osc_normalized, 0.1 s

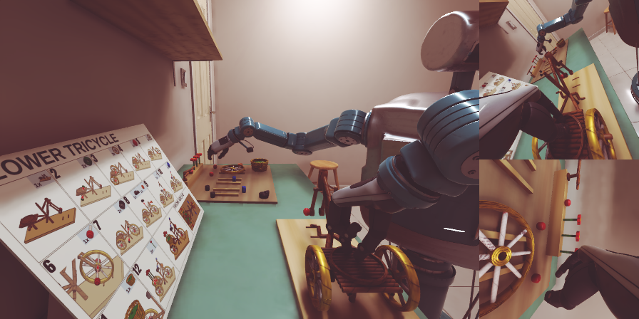R 263 -790 864, -24 -66 -71, 94 -34 0, 19, tips 15 23 125, 16 70 126, 6 44 74. L 579 -76 892, 0 -1 -100, 29 96 -1, 0, tips 15 -37 124, 16 -56 126, 6 -44 74. Base. Camera 923 10 1121, -69 -67 -25, -69 72 -1

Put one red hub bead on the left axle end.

[-0.002, 0.000, -0.010, 0.000, 0.000, 0.000, 0.60, 0.000, 0.000, 0.000, 0.000, 0.000, 0.000, 0.000, 0.000, 0.000, -0.001, 0.001, -0.003, 0.000, 0.000, 0.000, 1.00, 0.000, 0.000, 0.000, 0.000, 0.000, 0.000, 0.000, 0.000, 0.000, 0.000, 0.000, 0.000]
